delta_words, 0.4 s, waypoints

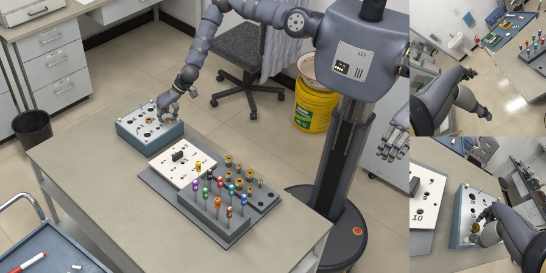R -153 1202 1375, -1 100 0, -94 -1 -34, 20, tips 15 22 124, 15 72 126, 7 44 68, -10 40 61, -22 39 55. L 492 803 825, 0 100 0, 75 0 67, 96, tips 15 12 123, 21 -106 124, 4 -106 125, -13 -107 122, -28 -104 102. Base. Camera 2143, 0 69 73, 100 0 0

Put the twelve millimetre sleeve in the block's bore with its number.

R right 10 up 33 near 9 tipaway 0 open 1t500499500i500500500m500500506r500500503l500500503 L right 0 tipaway 0 B500500501
